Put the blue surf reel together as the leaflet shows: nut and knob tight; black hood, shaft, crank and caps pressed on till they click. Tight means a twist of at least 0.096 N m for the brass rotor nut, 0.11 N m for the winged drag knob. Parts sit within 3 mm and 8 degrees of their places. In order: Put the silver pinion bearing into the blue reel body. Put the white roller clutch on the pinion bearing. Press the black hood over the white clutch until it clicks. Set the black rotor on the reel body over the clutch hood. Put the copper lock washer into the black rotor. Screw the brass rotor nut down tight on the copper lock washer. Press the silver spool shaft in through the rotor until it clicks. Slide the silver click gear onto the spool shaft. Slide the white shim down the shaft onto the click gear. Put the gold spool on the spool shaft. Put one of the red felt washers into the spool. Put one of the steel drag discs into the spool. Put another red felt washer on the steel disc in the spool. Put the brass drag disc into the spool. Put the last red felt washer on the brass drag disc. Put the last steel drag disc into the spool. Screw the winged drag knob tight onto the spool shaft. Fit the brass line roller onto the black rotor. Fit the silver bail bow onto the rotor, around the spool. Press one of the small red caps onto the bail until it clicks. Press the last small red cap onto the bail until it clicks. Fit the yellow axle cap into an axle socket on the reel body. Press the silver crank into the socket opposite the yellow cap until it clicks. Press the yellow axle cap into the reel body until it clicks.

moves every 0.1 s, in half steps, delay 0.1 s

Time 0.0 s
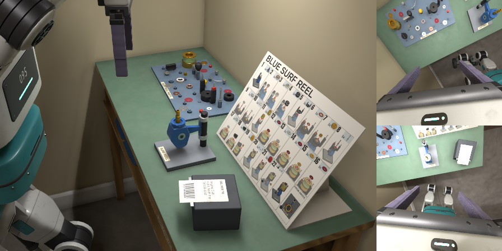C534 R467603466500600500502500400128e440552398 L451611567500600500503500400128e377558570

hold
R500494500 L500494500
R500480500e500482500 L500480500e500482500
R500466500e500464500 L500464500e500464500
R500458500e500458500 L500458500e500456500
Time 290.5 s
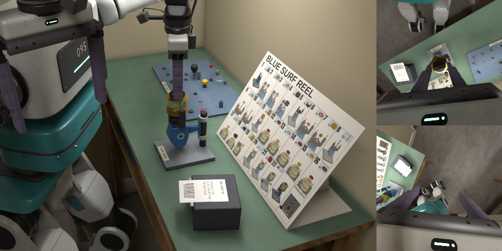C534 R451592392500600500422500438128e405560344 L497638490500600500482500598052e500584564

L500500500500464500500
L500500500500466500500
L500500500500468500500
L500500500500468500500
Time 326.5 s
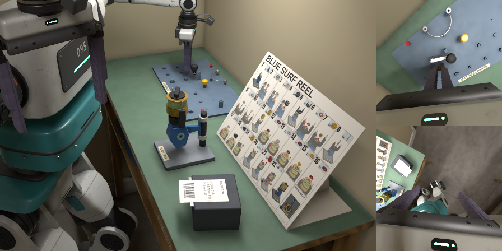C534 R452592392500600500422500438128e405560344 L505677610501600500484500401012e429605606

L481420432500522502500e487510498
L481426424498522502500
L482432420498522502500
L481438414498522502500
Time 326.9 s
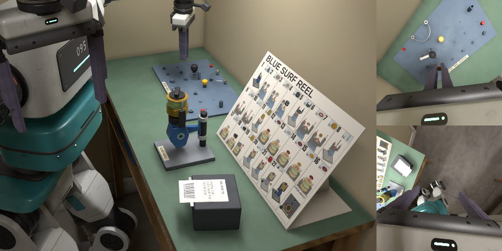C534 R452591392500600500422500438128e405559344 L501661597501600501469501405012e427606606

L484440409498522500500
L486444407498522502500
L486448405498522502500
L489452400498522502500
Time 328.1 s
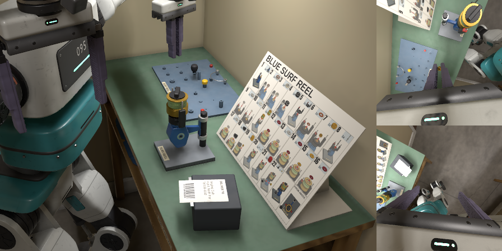C534 R452592392500600500422500438128e405559344 L495631533501600501427501432012e468590597

L507490389496522503500e583454423
L509494390498522500500e578462418
L511498390498522500500e572470411
L513506389498522500500e566480408
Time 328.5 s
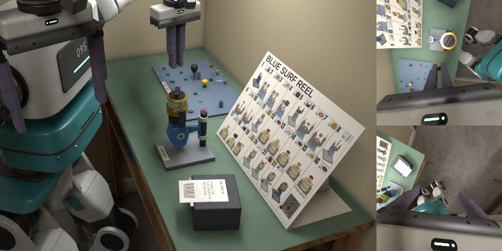C534 R452591392500600500422500438128e405560344 L496628509501600501416501446012e488581580

L516514393498522500500e555486408
L516522405498520500500
L518526423498516500500
L514528446498512498500
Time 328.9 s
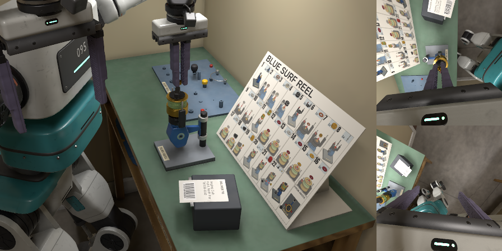C534 R452592392500600500422500438128e405560344 L499631486500600501408501460012e500577559

L508526468498508498500
L503520483498506500500
hold
hold
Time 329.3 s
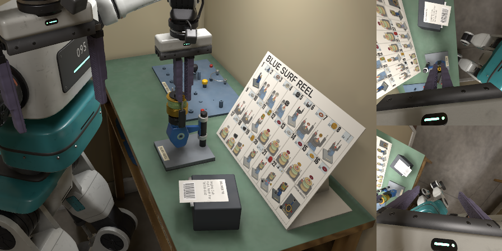C534 R452592392500600500422500438128e405560344 L501636478500600500405500468012e504579552

hold
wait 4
L500502502
L499502506
L498504511
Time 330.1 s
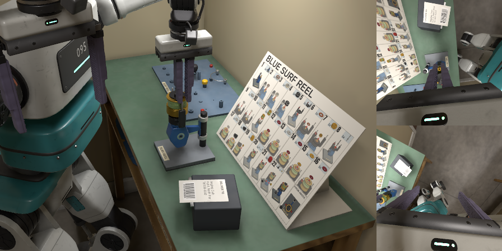C534 R452592392500600500422500438128e405560344 L501636478500600500405500467012e504579552

L498504509
L499504504
L500506502
L500510500
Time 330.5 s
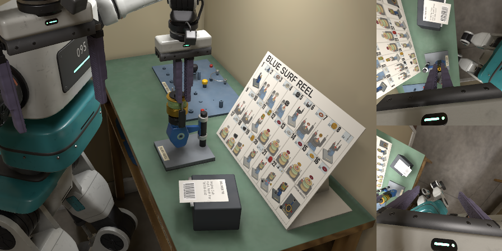C534 R452592392500600500422500438128e405560344 L501638480500600500405500467012e503580554

L500510500
L500510500
L500510500
L500512500
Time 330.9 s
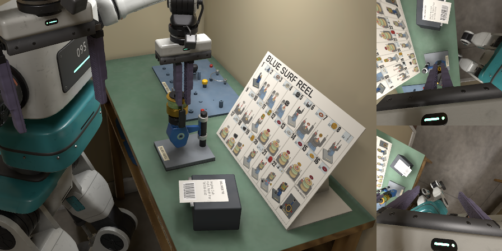C534 R452592392500600500422500438128e405560344 L501640480500600500405500467012e504582554

L500512500
L500510500
L500510500
L500510500
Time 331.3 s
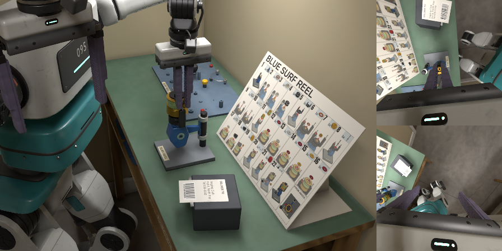C534 R452592392500600500422500438128e405560344 L501642480500600500405500467012e504583554

L500512500
L500512500
L500508500
hold
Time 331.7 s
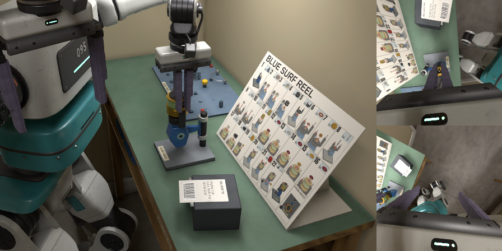C534 R452592392500600500422500438128e405560344 L501645480500600500405500467012e504584554

hold
L500500500500500500510
L500500500500500500509
hold
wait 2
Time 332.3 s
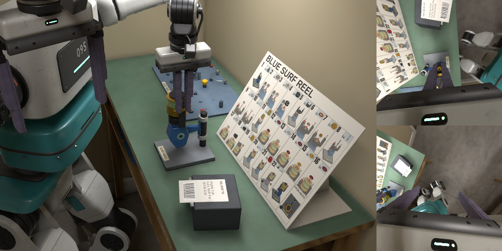C534 R452592392500600500422500438128e405560344 L501645480500600500405500467021e504584554

hold
hold
L500486500
L500464500
L502448508500494500500e489468508
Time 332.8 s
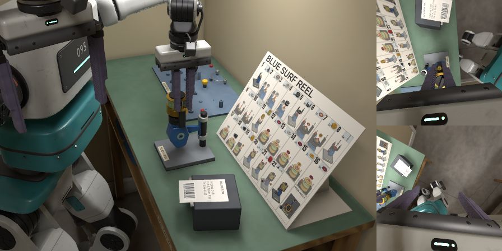C534 R452592392500600500422500438128e405560344 L501641480500600500405500467021e504582554

L506446521500484500500e485470519
L513458546500478500500e479486541
L522476571500474500500e470500565
L525496589500472500500
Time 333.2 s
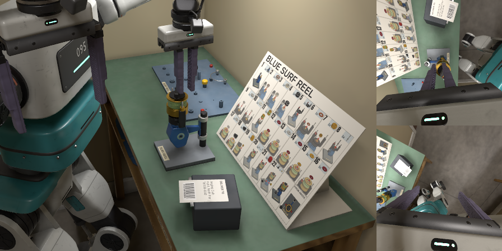C534 R452592392500600500422500438128e405560344 L503632487500600500410500456021e501578559

L528510594500470500500
L529520598502468500500
L527526599502466500540
L527530597500468500540
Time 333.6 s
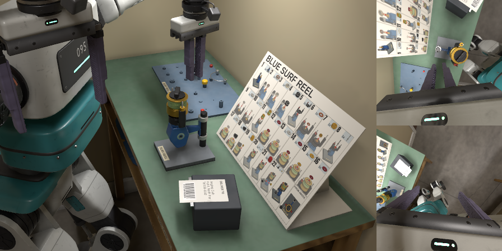C534 R452592392500600500422500438128e405560344 L509635509501600499424500435021e491583577

L528532594500468500540
L528536594502468502540
L528536594502468500540
L528538592502468500530
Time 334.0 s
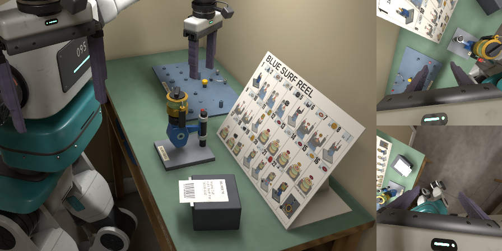C534 R452592392500600500422500438128e405560344 L516644533500600499445499416094e475593594

L528538592502468500500
L528540592502468500500
L528540592502468500500
L526542593502468498500
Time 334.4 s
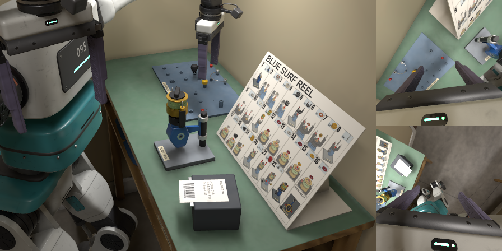C534 R452592392500600500422500438128e405560344 L522652551499600500465500406103e467596598

L528542590500468498500
L528542590500468500500
L528544590502468500500
L526546591502468498500
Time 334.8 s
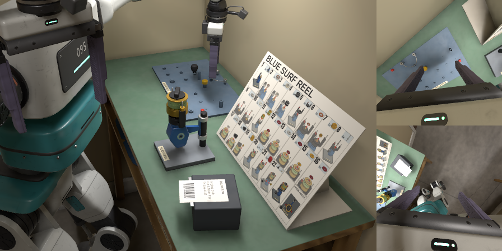C534 R452592392500600500422500438128e405560344 L528661571499600499489499401103e460598601

L528546590502468498500
L527546586502468500500
L526546583502470500500
L522542571502474498500
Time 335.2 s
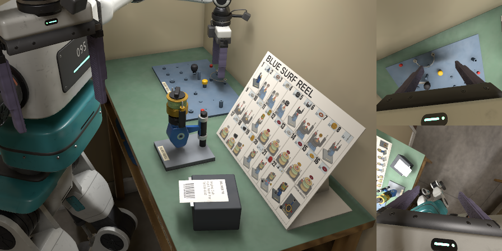C534 R452592392500600500422500438128e405560344 L534672591499600500514500401103e459600602

Re500500500 L519536557500478498500e515498493
L516528542500484498500
L511518526502490498500
L505512513502494500500
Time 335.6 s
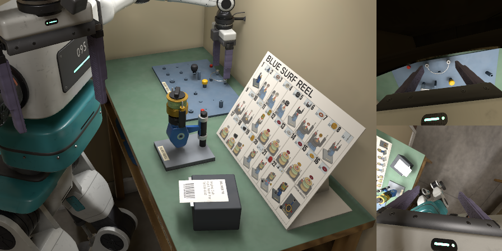C534 R452592392500600500422500438128e405560344 L538680604500600499529499404103e463600600

hold
hold
hold
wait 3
L500512498
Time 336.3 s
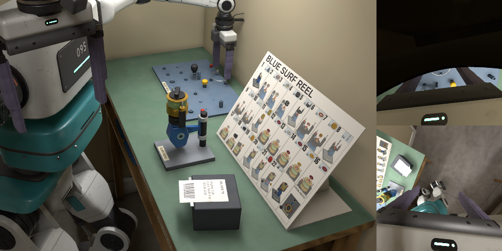C534 R452592392500600500422500438128e405560344 L538680604500600500531500405103e464600600

L502524498
L502524500
L500518500
L500510500
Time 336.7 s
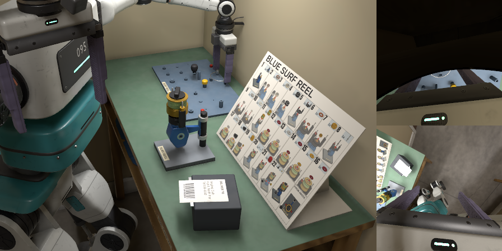C534 R452592392500600500422500438128e405560344 L538684604500600500531500405103e465601599

hold
hold
L500500500500500500460
L500500500500500500460
L500500500500500500460
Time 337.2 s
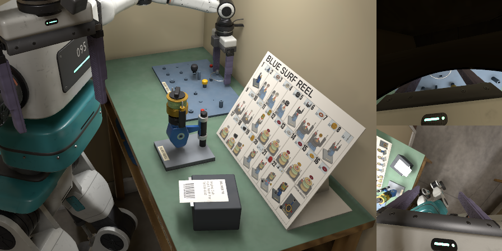C534 R452592392500600500422500438128e405560344 L538685604500600500531500405103e465601599

hold
L500500500500500500460
L500500500500500500490
L500496500500500500490
L500478498500500500490
